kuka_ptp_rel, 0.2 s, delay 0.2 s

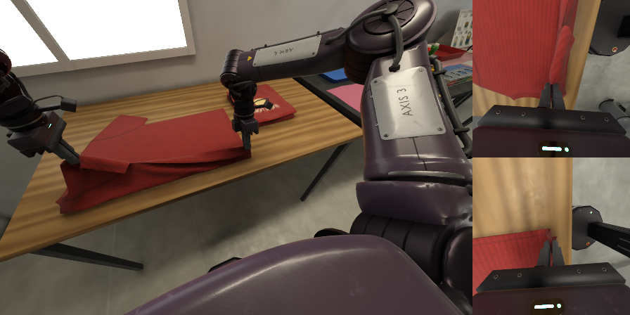R joints 121 27 -133 84 -76 40 47, 503 -222 67, -24 0 -97, -97 0 24, 5. L joints 136 32 -140 82 -75 40 -142, 553 290 167, 0 0 -100, -100 0 0, 3. Torso joints 602. Base. Head -22 50. Camera 128 -28 508, 59 -24 -77, -37 -93 0

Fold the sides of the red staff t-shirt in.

R: PTP_REL {A1 -1.50, A2 -2.45, A3 -1.37, A4 -3.96, A5 -0.66, A6 2.58, A7 -2.41}
R: GRIP(6.6)
L: PTP_REL {A1 -4.93, A2 -2.63, A3 0.14, A4 -6.22, A5 1.29, A6 0.23, A7 -1.49}
L: GRIP(2.5)
